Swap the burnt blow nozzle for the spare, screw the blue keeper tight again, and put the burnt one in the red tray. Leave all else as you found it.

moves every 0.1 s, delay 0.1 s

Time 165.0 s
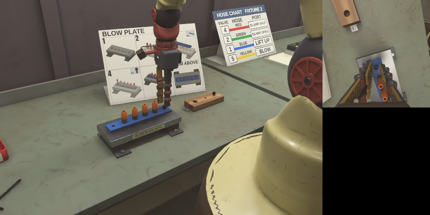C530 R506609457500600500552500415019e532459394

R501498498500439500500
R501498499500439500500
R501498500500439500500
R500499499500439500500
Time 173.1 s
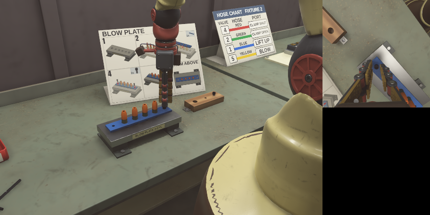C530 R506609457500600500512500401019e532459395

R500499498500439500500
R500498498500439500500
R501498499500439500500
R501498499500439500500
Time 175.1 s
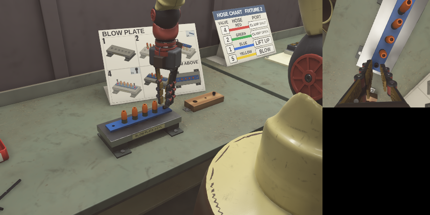C530 R505610457500600500404500530019e531459395

R498506497500452500500
R500507498500468500500
R501503498501485500500
hold
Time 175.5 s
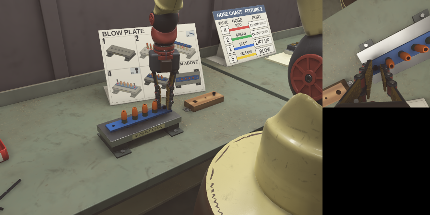C530 R505612457500600500402500481019e530460396

hold
R500498499500500500500
hold
hold
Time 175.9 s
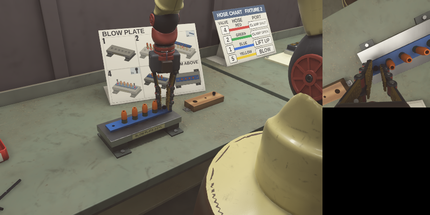C530 R505612456500600500402500481019e530460396

R501498498500500500480
R501498498
hold
R500498499
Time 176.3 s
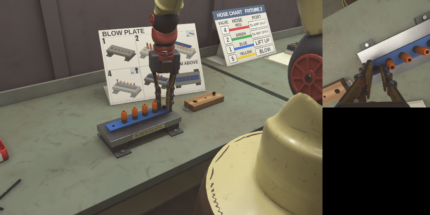C530 R505612456500600500402500481018e531460396

hold
hold
hold
hold
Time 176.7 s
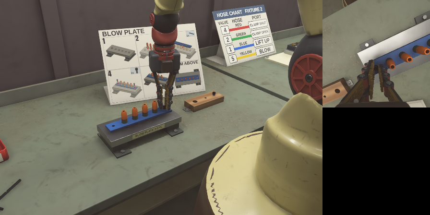C530 R505612456500600500402500481009e531460396

hold
hold
R500498498500513501500
R500498498500535501500
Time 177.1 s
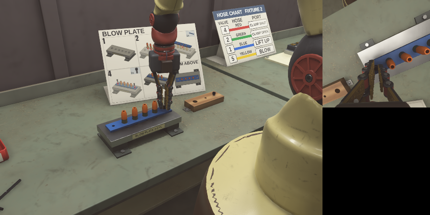C530 R505612457500600500401500486008e531460396

R500498498500552501500
R500498498500559500500
R500498498500560500500
R500498498500560501500
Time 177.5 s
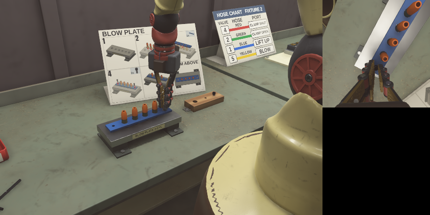C530 R505612457500600500419500559008e530460396

R500498498500560501500
R500498498500560501500
R500498498500560501500
R500498498500560501500
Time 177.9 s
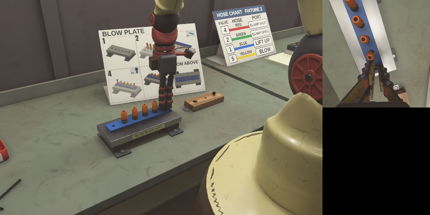C530 R505612457500600500490500599008e531460396

R500498497500560501500
R500498497500560501500
R500498497500560501500
R500498497500560501500
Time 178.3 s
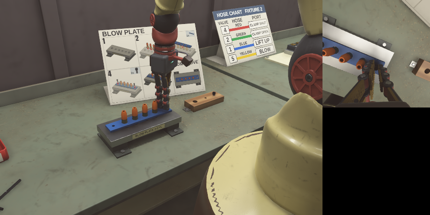C530 R505612457500600500567499574008e531460396

R500498497500560501500
R500498497500560501500
R500498497500560501500
R500498497500560501500
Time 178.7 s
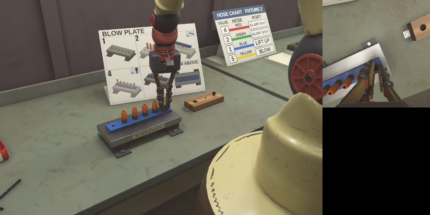C530 R505612457501600500600499500008e531460396

R499498497500560501500
R499498498500560501500
R499498498500560501500
R499498498500560501500
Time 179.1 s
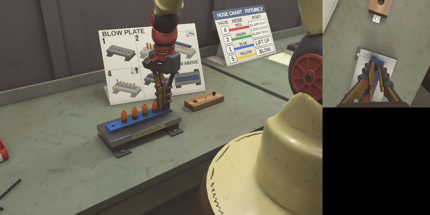C530 R505612456501600500567499426008e530461396

R499498498500560501500
R499498498500560501500
R499498498501560501500
R499498498501560501500
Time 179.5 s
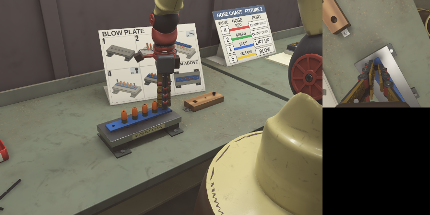C530 R505613456501600500490500401008e530461396

R499498498501560501500
R500498498500560501500
R500498498500547501500
R500498498500525501500
